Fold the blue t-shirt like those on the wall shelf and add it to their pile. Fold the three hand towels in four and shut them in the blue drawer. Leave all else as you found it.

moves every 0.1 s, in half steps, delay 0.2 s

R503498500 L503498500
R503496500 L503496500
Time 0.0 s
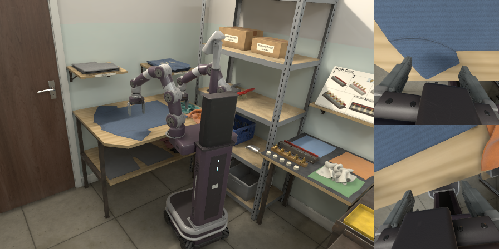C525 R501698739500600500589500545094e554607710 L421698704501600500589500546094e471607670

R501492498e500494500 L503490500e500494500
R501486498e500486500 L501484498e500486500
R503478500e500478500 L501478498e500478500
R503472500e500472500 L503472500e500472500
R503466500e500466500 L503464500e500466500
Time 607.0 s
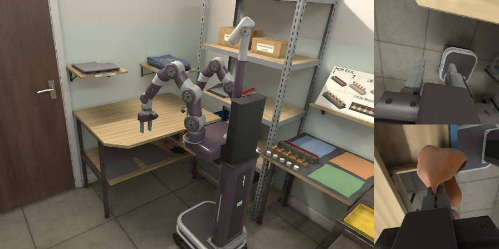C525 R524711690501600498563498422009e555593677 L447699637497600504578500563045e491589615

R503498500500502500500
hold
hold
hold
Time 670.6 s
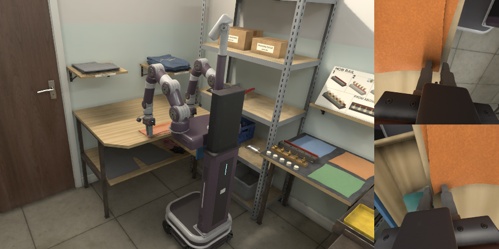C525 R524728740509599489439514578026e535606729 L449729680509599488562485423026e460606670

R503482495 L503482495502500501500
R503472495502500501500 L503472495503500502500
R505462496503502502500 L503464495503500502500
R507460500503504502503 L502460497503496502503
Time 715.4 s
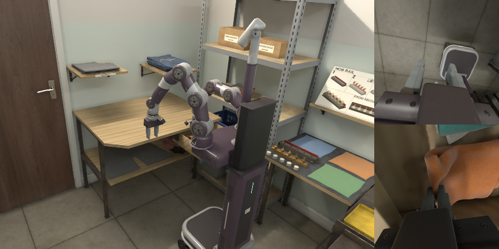C525 R533752726501600499562499421010e557635699 L459699619498600503579500562045e501587599

R501498498502500501500
hold
hold
R499498504503500502500
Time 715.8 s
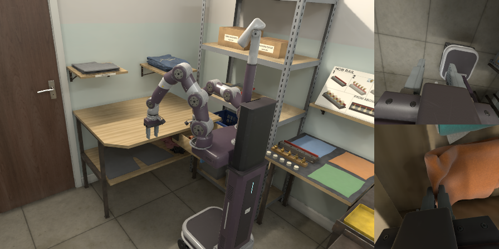C525 R533751725500600499562499421010e557634698 L459699619498600503579500562045e501587599

R495500511505500503500
R491500513505498503500
R492500511505498503510
R495498507
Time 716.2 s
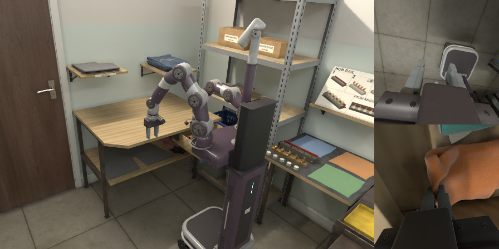C525 R532752727499600501562502421010e557635699 L459699619498600503579500562045e501587599

R500498500503500502500
hold
R502498497502500501510
hold
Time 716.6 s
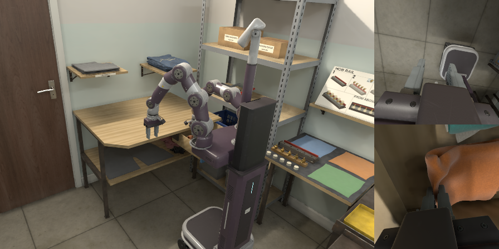C525 R531752728497600503562504422020e557635698 L459699619498600503579500562045e501587599

R503500500502500501500
hold
hold
hold
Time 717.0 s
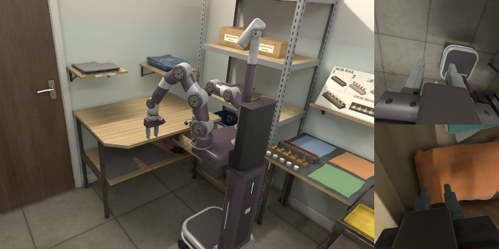C525 R531752728497600504562505422030e557635698 L459699619498600503579500562045e501587599

hold
R506482495
R513462492
R520444490
R527434487
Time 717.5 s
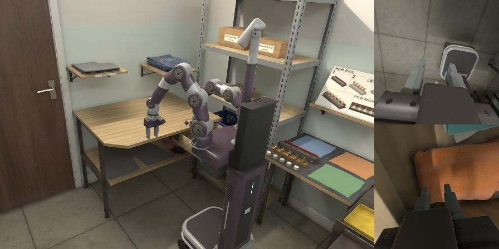C525 R533747727497600504562506422030e558631698 L459699619498600503579500562045e501587599

R534432487498498499500
R543434491498496499500
R553440494497492498500
R561446497497490498500
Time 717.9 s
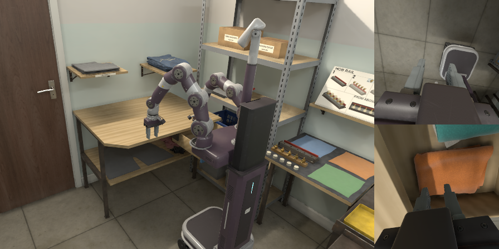C525 R539735725496600504564506423030e564618694 L459699619498600503579500562045e501587599

R564448499495490497500
R566448500495488497500
R566448500497488498500
R564450499498488496500
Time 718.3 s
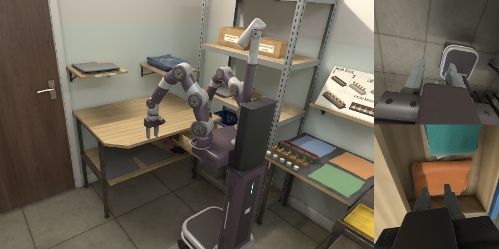C525 R552724725498600502569503428030e574608692 L459699619498600503579500562045e501587599

R553460498498490496500
R537472500498494496500
R519484501
R507494500498498499500
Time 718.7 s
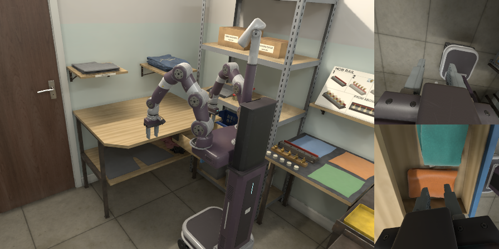C525 R562715725499600501574501433030e581601690 L460699619498600503579500562045e501587599

R503498500 L501498498
hold
R505498496500500500497
R512502487503500502500
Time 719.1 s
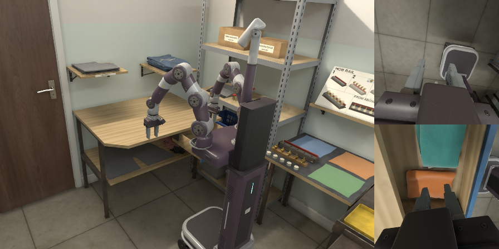C525 R563715725499600500575500434030e582600690 L459699619498600503579500562045e501587599

R523506475507500505496
R538508461508500506500
R547510452511500508496
R550512447513500509500
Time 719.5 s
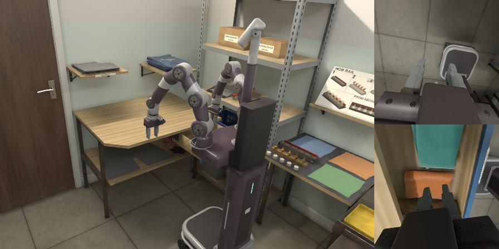C525 R568716720497600504575505434023e585598687 L459699619498600503579500562045e501587599

R550512447511500508495
R550514447510502507500
R549518449510500507495
R540520455507500505500
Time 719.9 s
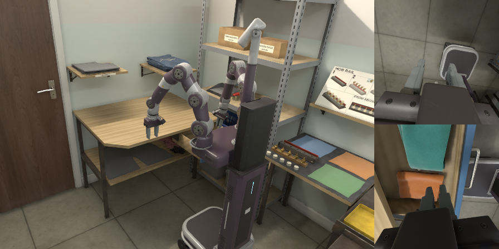C525 R578719710490599512574515434014e592597679 L460699619498600503579500562045e501587599

R527518465503500502500
R520518472502500501500e513514475
R517516476502500501500e510512485 Le503500500
R517516476502500501500e507506497
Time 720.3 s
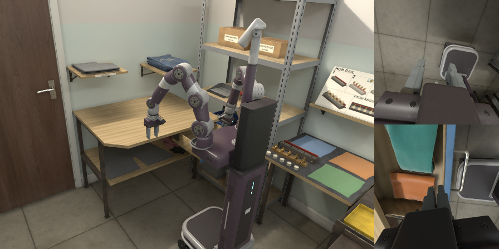C525 R584723702487598517573521435008e599602668 L460699619498600503579500562045e501587599

R518514478502500501503e505504503
R518514478502500501503e505506506
R517512480503498502496e505504506
R516512482e507506507
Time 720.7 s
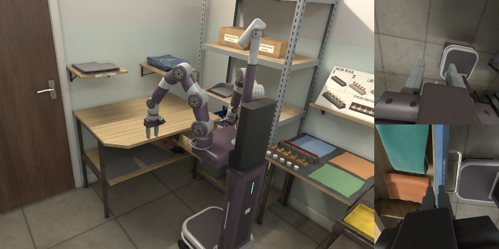C525 R588726698486597518573522435011e601604667 L460699619498600503579500562045e501587599

R516514482502500501495e507508505
R519526477502500501500e508522506 Le503500500
R522542476504500501500e510536510 Le500498500
R517558483e506552526 Le499496502
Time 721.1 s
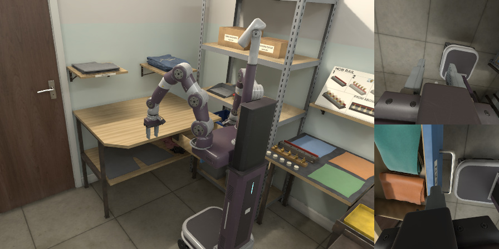C525 R591730694485597519573524436000e602606669 L460699619498600503579500562045e501587599

R507566493502500501500e500562542 Le497498500
R501560498e496556546
R500544500e493542537 Le503502500
R500522500e495522524
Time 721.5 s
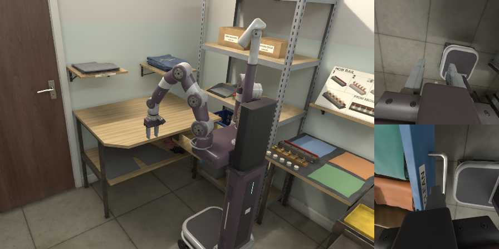C525 R593743691484597520573525436000e603618677 L460699619498600503579500562045e501587599

R500506500e497508510
Re499500502
hold
hold
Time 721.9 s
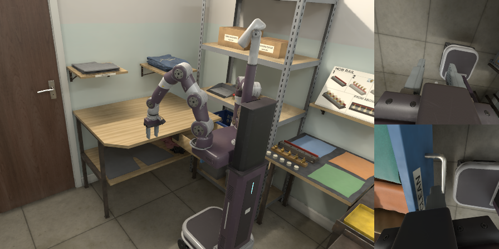C525 R593746692484597520573525436000e602621680 L460699619498600503579500562045e501587599

R498500503
R495500507
R492498511502500501500
R488498516503500502500e490502510
R487498518503500502500
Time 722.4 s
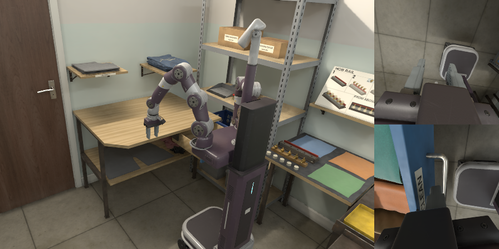C525 R592746693484597521573526436000e601621680 L460699619498600503579500562045e501587599

R486500517503500502500
R483500520503500502500
R483500524505500503500
R478498531505500503500
